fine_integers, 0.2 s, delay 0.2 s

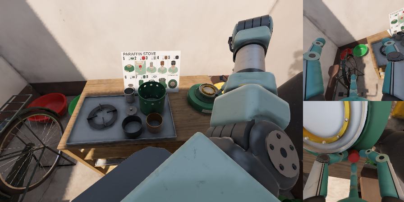R 203 -734 935, 0 0 -100, -77 -64 0, 35, tips 0 -25 146, 22 12 147, -23 14 146. L 473 310 1394, 86 -38 -35, -39 -92 5, 142, tips 0 82 147, 71 -41 147, -71 -41 147. Base. Head -38 49. Camera 85 -49 1516, 52 -41 -75, -62 -78 0
20304,-73421,93480,-28419,13343,78,3509,0,-2453,14602,2219,1216,14654,-2265,1433,14640,47347,30976,139360,23391,-4369,16133,14210,0,8201,14657,7110,-4103,14653,-7108,-4103,14654,0,0,0,-6683,8500

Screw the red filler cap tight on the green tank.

20396,-73380,93433,-28505,13243,107,4171,0,-3119,14634,2438,1355,14612,-2345,1466,14647,47396,30947,139348,23392,-4364,16120,14210,0,8201,14656,7111,-4104,14652,-7111,-4105,14652,11,-2,0,-6668,8500
